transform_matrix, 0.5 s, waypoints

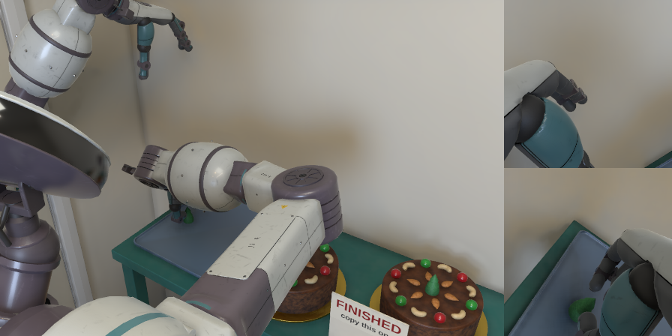R 752 277 878, 5 0 -100, 100 1 5, 18, tips 24 31 133, 25 85 135, 9 54 92. L 790 345 1289, 22 -1 -98, -97 12 -22, 119, tips 22 14 152, 30 -130 154, 6 -130 154. Camera -131 -520 1726, 71 48 -52, 55 -84 -2
right matrix: -0.006 0.999 0.046 0.752 1.000 0.006 0.000 0.277 0.000 0.046 -0.999 0.878; gripper: 0.018; thumb: 0.024 0.031 0.133; index: 0.025 0.085 0.135; middle: 0.009 0.054 0.092
left matrix: -0.119 -0.968 0.222 0.790 -0.993 0.120 -0.008 0.345 -0.019 -0.221 -0.975 1.289; gripper: 0.119; thumb: 0.022 0.014 0.152; index: 0.030 -0.130 0.154; middle: 0.006 -0.130 0.154

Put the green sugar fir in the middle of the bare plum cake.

right matrix: -0.006 0.999 0.048 0.752 1.000 0.006 0.002 0.277 0.001 0.048 -0.999 0.860; thumb: 0.024 0.032 0.133; index: 0.025 0.084 0.135; middle: 0.009 0.055 0.091
left matrix: -0.118 -0.968 0.221 0.790 -0.993 0.120 -0.006 0.344 -0.021 -0.220 -0.975 1.289
